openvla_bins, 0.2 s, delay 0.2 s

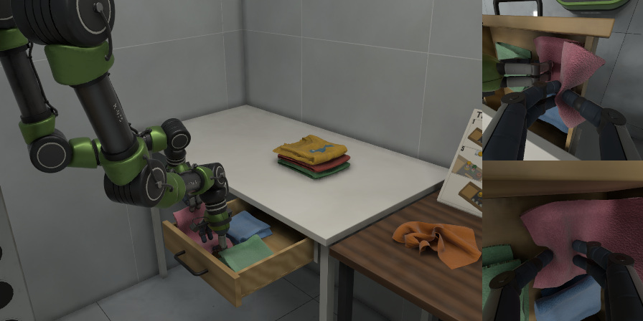R -88 246 1448, -18 69 70, -58 -65 50, 25, tips 0 -21 145, 12 21 147, -12 21 147. L -149 141 1484, 36 93 9, -53 12 84, 1, tips 0 8 142, 12 -10 146, -12 -11 146. Base. Camera 1479, -5 -92 -38

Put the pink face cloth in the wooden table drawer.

129 128 127 128 128 128 95 128 125 128 128 130 128 128 130 128 128 128 128 128 128 128 0 128 128 128 128 128 128 128 128 128 128 128 128
